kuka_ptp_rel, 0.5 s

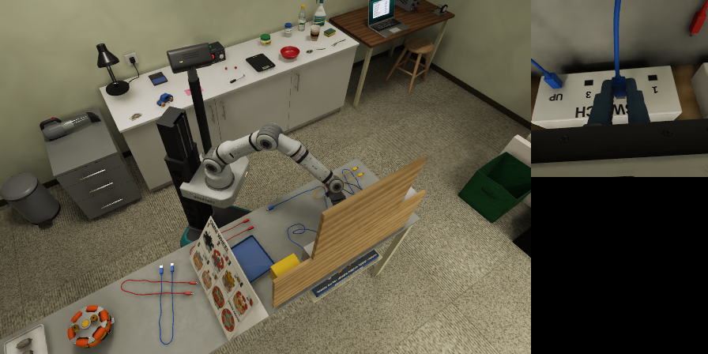R joints 2 42 85 -42 31 70, 771 -100 103, 44 -36 -82, 64 77 0, 14. Torso joints 420. Base. Camera 675 -973 1481, -21 59 -78, 95 33 -1

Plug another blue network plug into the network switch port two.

PTP_REL {A1 0.53, A2 3.75, A3 -1.17, A4 -3.96, A5 -2.27, A6 3.78}
GRIP(0.0)
